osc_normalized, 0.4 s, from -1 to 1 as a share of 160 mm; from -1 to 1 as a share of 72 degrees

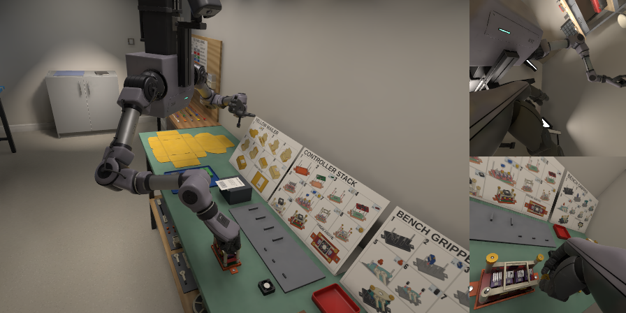R 505 -488 89, -1 0 -100, 100 7 -1, 7, tips 15 37 124, 22 60 125, 5 58 125, -12 41 58, -27 39 53. L 358 107 349, 74 -64 18, 66 65 -39, 96, tips 15 12 123, 26 -105 124, 5 -106 125, -16 -106 122, -40 -102 103. Base. Camera 694 -1106 727, -26 86 -44, 95 32 7

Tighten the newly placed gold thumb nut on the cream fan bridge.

[0.011, -0.004, 0.004, -0.001, -0.001, -0.670, 1.00, 0.000, 0.000, 0.000, 0.000, 0.000, 0.000, 0.000, 0.000, 0.000, -0.001, 0.004, -0.007, -0.001, 0.004, -0.006, 0.000, 0.000, 0.000, 0.000, 0.000, 0.000, -1.00, 0.000, 0.000, 0.000, 0.000, 0.000, 0.000, 0.000, 0.000, 0.000, 0.000, 0.000, 0.000, 0.000, 0.000, 0.000, 0.000, 0.000, 0.000]
